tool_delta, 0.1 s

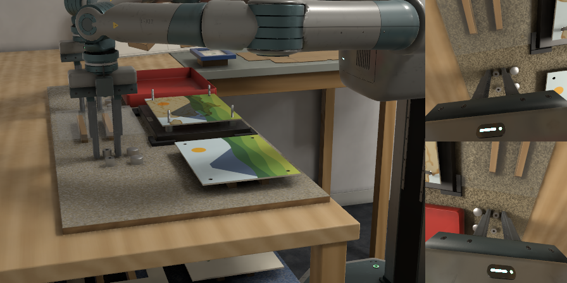R -314 424 1609, 0 100 0, -97 0 -26, 31. L -219 425 1252, 0 100 0, 97 0 26, 31. Base. Camera 452, 0 31 95, 100 1 0

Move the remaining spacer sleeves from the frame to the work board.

R500501501500500500506 L500500500 B500500500
